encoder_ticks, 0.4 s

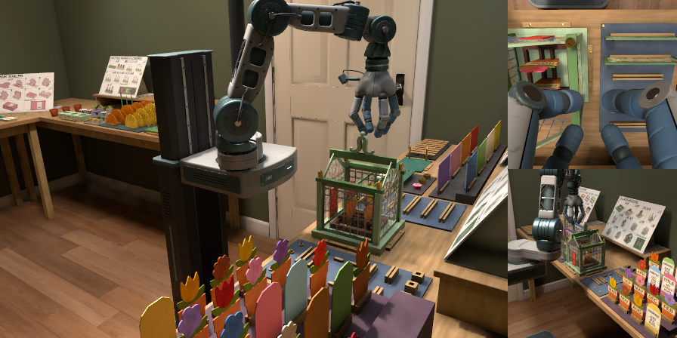R joints 53 -98 13 93 1 74 -2, 430 132 260, 1 0 -100, 70 71 0, 34, tips 0 -26 158, 26 0 158, 0 27 158, -27 0 158. Torso joints 593. Base. Camera 868 -980 552, -58 75 -32, 80 60 -4
2655,931,2196,3107,2061,2888,2029,34,0,-26,158,26,0,158,0,27,158,-27,0,158,593,0,0,2048

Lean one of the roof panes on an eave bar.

2592,912,2304,3128,2052,2755,2120,34,0,-26,158,26,0,158,0,27,158,-27,0,158,593,0,0,2048
